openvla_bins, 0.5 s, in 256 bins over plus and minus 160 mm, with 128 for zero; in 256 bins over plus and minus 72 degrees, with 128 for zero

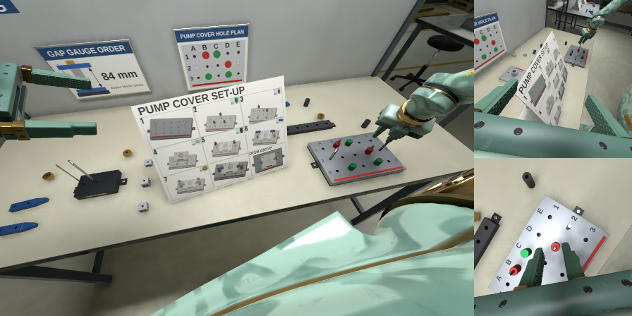R 478 -71 585, 18 32 93, 84 45 -31, 29. L -261 -93 307, 78 -9 61, 45 77 -45, 110. Base. Camera 1391, 0 -60 -80

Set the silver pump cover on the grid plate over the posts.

128 128 128 128 128 128 68 128 128 128 128 128 128 255 121 103 135
